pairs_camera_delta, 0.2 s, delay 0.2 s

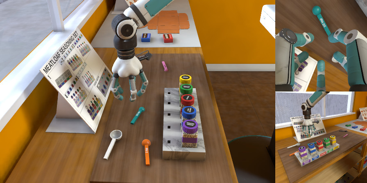R -32 6 1004, 5 85 53, -29 52 -80, 56, tips 0 -36 147, 34 -11 147, 21 30 146, -21 29 146, -35 -11 146. Base. Camera 660, -4 -85 -53

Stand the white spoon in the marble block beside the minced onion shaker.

position x=+0 y=-1 z=+1 rotation rx=-0.2 ry=+0.1 rz=+0.1 grip=+1 thumb thumb_x=+0 thumb_y=-1 thumb_z=-1 index index_x=+0 index_y=+0 index_z=+0 middle middle_x=+0 middle_y=+0 middle_z=+0 ring ring_x=+0 ring_y=+0 ring_z=+0 little little_x=+0 little_y=+0 little_z=+0 | base forward=+14 left=+47 turn_left=+0.0
